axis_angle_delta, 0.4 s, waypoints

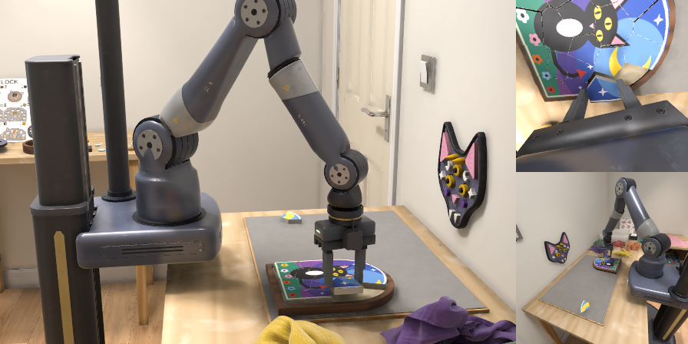R 402 -234 68, 0 0 -100, 98 19 0, 55. Base. Camera 89 -1400 611, 12 96 -26, 99 -13 -1

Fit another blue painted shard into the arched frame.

position: 0.0 0.1 -0.7; gripper: 5.0
base: 0.0 0.0 0.0
